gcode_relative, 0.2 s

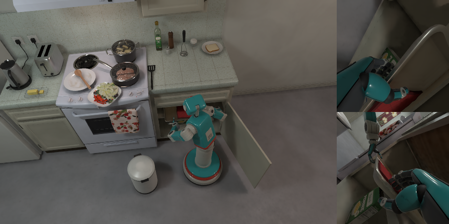R 248 -308 419, 50 41 -76, 60 48 64, 29, tips 10 11 82, 13 50 82, 2 50 83, -8 50 80, -18 52 72. L 442 -96 410, 71 -70 3, -2 3 100, 33, tips 10 -8 82, 14 -51 83, 2 -52 82, -8 -50 80, -19 -52 72. Camera -499 966 2346, 42 -45 -79, -77 -64 -5

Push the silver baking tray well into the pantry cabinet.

T1 G91 G1 X-0.2 Y-0.3 Z1.0 A0.0 B0.0 C0.0 S29.5
T2 G91 G1 X-0.4 Y0.2 Z-0.2 A0.0 B0.0 C0.0 S31.2
T2 M100 (index) 0.0 -1.1 -0.5
